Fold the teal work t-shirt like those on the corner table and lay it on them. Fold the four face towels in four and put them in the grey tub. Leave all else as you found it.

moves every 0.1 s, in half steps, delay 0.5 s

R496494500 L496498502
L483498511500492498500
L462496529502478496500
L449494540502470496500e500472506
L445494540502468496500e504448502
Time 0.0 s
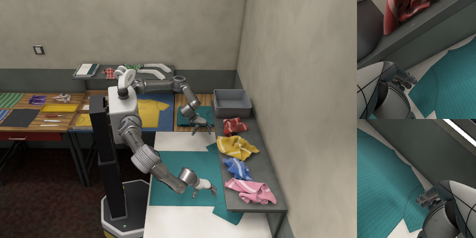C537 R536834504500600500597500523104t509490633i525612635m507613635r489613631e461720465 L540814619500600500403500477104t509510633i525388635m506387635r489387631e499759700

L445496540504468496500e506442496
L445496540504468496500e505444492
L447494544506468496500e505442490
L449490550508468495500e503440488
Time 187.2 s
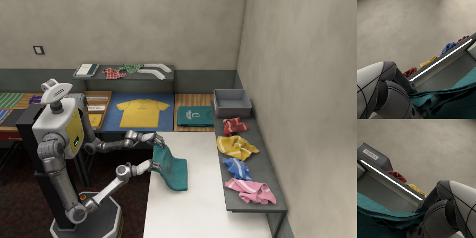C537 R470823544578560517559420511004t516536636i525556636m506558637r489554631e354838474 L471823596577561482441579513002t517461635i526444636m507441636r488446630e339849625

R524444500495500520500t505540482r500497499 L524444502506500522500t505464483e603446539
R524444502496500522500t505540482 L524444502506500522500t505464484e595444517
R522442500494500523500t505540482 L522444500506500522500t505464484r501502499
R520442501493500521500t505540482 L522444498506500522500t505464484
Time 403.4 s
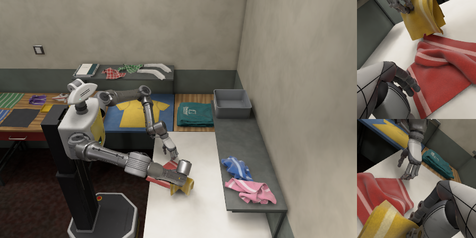C537 R504831537500600507506493600005t516533635i525552635m507556637r489553632e450734464 L481855603497600503429495570061t512487634i525410636m507410635r489410631e429779697

R497506486532500500500t505537485
R497504486532500500500t505537485
R497506488532502498500t505537485
R497506490534502498500t505536484
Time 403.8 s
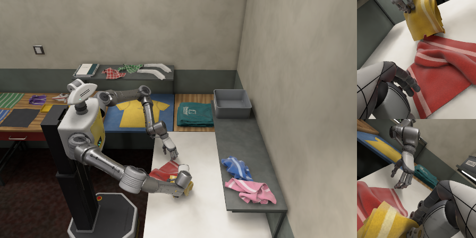C537 R504832534502595530505470595004t516534635i526553635m507557638r489553632e444746454 L481854602497600503429495570061t512487634i525410636m507410635r489410631e429779697

R497506490534500500500t505536484
R497506488532500500500t505536484
R497508490532500498500t504536484m498484491
R497508490532500498500t504536484
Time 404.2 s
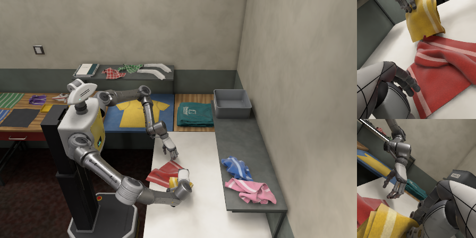C537 R504833532503585552505448585004t516535635i526553635m507557638r489553632e440759449 L481854602497600503429495570061t512487634i525410636m507410635r489410631e429779697

R496506494524500498500t504536485m497484492
R496502498512500499500t504536485m495485492
Rt504536485
Rt504536484
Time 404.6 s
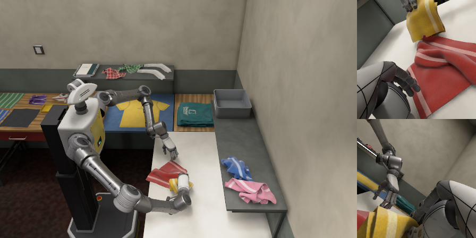C537 R504834530504570571504429570004t516536635i526554636m507557638r489553632e437772448 L481854602497600503429495570061t512487634i525410636m507410635r489410631e429779697

Rt504535484
Rt504535484
Rt504535484
Rt504535484
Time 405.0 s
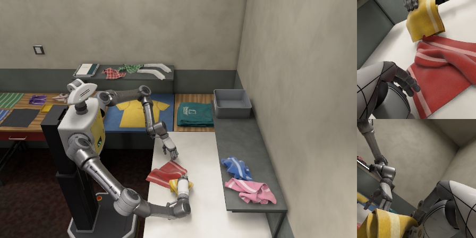C537 R504835529505557582503418557003t516536635i526554636m508557638r489552632e435780450 L482854602497600504429495570061t512487634i525410636m507410635r489410631e429779697

R498500500t504535484
Rt504535485
Rt504535485
Rt504535484
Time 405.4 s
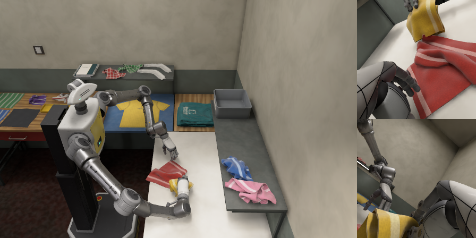C537 R504835529505557582503418557002t516536635i526554636m502554637r489550630e435781451 L481854602497600503429495570061t512487634i525410636m507410635r489410631e429779697

Rt504535484
Rt504535484
Rt504535484
R495502488t504535485
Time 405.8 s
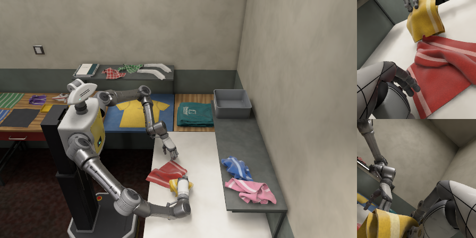C537 R504835529505557582503418557002t516536635i526554636m502554637r489550630e436781451 L481854602497600503429495570061t512487634i525410636m507410635r489410631e429779697

R494510472498500500500t504535485
R493516462496500500500t504535484
R493516460t504535484
R493516462498500500500t504535484
R493518464496500500500t504535484
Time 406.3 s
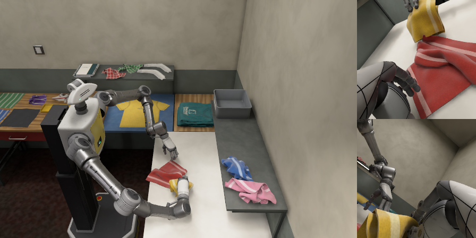C537 R504835529505557582503418557002t516536635i526554636m502554637r489550630e436781451 L481854602497600503429495570061t512487634i525410636m507410635r489410631e429779697

R494520466494500500500t504535484e500506504
R494524468494500500500t504535484e505506508
R494526472492498501500t504535484
R492528474490498501500t504535484
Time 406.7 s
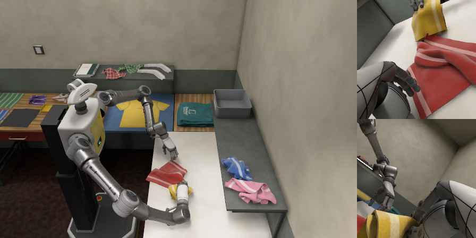C537 R503839521505559581503419559002t516536635i526554636m502554637r489550630e434782449 L481854602497600503429495570061t512487634i525410636m507410635r489410631e429779697

R492528473490500501500t504535484
R492530473492500501500t504535484
R494530474490500499500t504535484
R494532478488500499500t504536484
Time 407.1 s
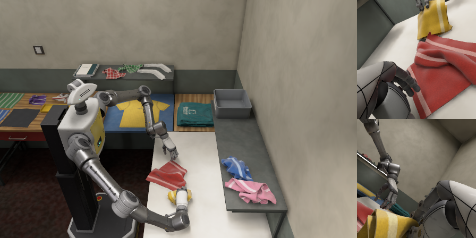C537 R502844513505562578504422562001t516536635i526554636m502554637r489550630e433783449 L481855602497600504429495570061t512487634i525410636m507410635r489410631e429779697

R495532480486500501500t504536484
R493532484486500501500t504536484
R495522488490500501500t504536484
Rt504536484
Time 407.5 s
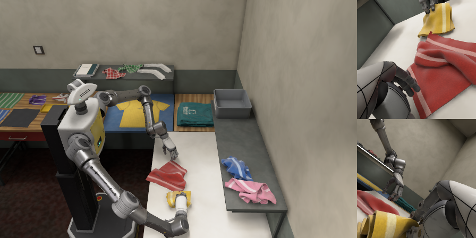C537 R501851507504567574504426567001t516536635i526554636m502554636r489549630e433785450 L481854602497600504429495570061t512487634i525410636m507410635r489410631e429779697

Rt504536484
Rt504536484
Rt504535486r500502501
Rt503527490i496488495m504493496r500506501
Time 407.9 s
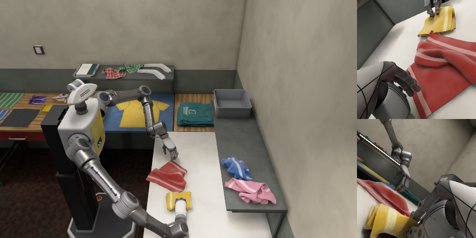C537 R500859503504574568504432573001t516536635i526553636m502554636r489549630e433787451 L481854602497600504429495570061t512487634i525410636m507410635r489410631e429779697

R498500500t500508497i499505500m504506499r500513502
R498500498t498491500i500517501m502517500r500523501
Rt498487500i500519500m501519499r500523501
R496496498t498486500i498519499m501518499r500513499
R496496496t499494500i499509499m501508499r500505499
R498498494t500500499i499502499
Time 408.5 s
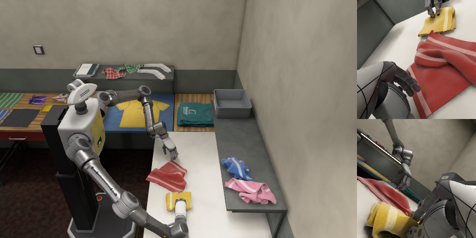C537 R500859502504574567505433574002t516536635i526554636m503554637r489551631e433787451 L481854602497600504429495570061t512487634i525410636m507410635r489410631e429779697

R498498494m500499500
R497498490t500501500m500499500
R499496484
R498496478
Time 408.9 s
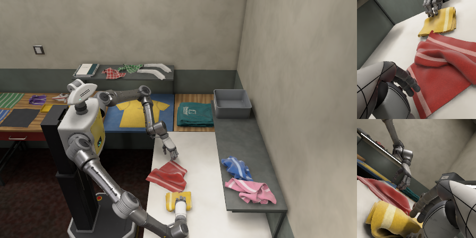C537 R500860502504574567505433574034t514525635i525575636m506575636r489576632e433788451 L481855602496600504429495570061t512487634i525410636m507410635r489410631e429779697

R498494470
R497490464
R497486458
R495478454500502500500
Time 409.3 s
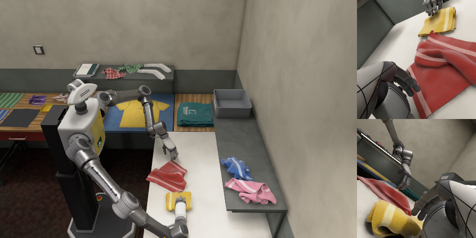C537 R500860500504574567504433574036t514525634i524577635m507577635r489577631e432788451 L481854602497600503429495570061t512487634i525410636m507410635r489410631e429779697

R493466452500504500500
R485448457496510500500e480438445
R476432470492518501500
R460440501494526500500
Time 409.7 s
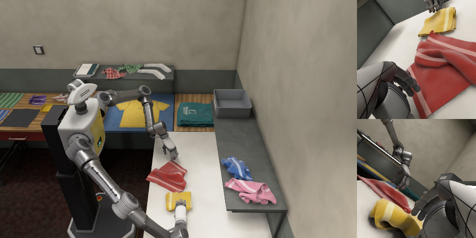C537 R500859493504574567504433574036t514525634i524577635m507577635r489577631e432789451 L481854602497600503429495570061t512487634i525410636m507410635r489410631e429779697

R446462534498528500500
R440476552498530500500
R440480554498530500500
R440480556500530500500
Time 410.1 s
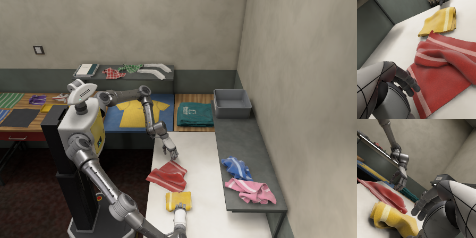C537 R499852483506575566508434575036t514525634i524577635m507577635r489577631e429782444 L482855602496600504429495570061t512487634i525410636m507410635r489410631e429779697

R440480556500530500500
R438482557498530500500
R440482554498530500500
R455488537498520500500e443524486
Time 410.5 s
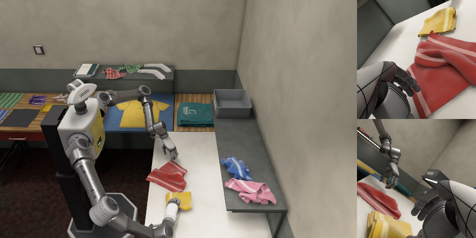C537 R490843487519578560523437574036t514525634i524577635m507577635r489577631e412766427 L481854602497600504429495570061t512487634i525410636m507410635r489410631e429779697

R475494516
R494498506
hold
hold
